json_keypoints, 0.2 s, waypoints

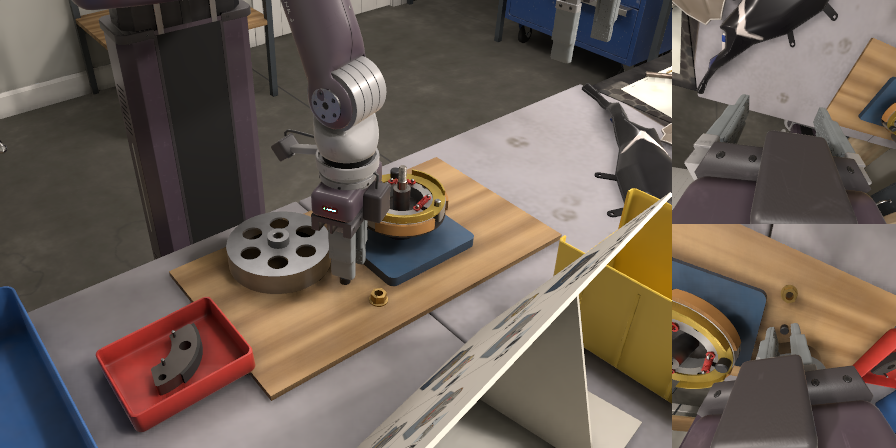R 473 -50 44, 1 0 -100, 54 -84 1, 21. L 403 400 192, 1 1 -100, 18 -98 -1, 94. Base. Camera 1022 -412 596, -68 42 -60, 54 84 -2
{"right": {"points": [471.9, -49.6, 164.1, 461.7, -32.6, 44.0, 483.9, -66.9, 44.3]}, "left": {"points": [401.9, 399.0, 312.5, 413.2, 343.8, 192.2, 393.1, 456.0, 192.8]}, "base": [0.0, 0.0, 0.000]}

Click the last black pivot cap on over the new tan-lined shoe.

{"right": {"points": [471.6, -49.7, 155.8, 461.3, -32.5, 35.7, 483.5, -66.9, 35.9]}, "left": {"points": [401.9, 399.1, 312.5, 413.2, 343.9, 192.2, 393.0, 456.1, 192.8]}, "base": [0.0, 0.1, 0.000]}
